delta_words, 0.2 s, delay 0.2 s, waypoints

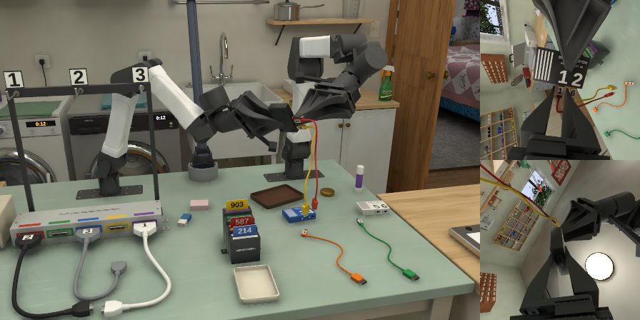R 100 298 1032, 64 -37 -68, 47 -51 72, 17. L 141 280 1004, -64 52 -56, 42 85 31, 19. Camera 586, 0 36 93, 100 0 0

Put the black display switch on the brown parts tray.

R tipaway 0 close 5 L right 10 up 4 away 9 tipleft 1
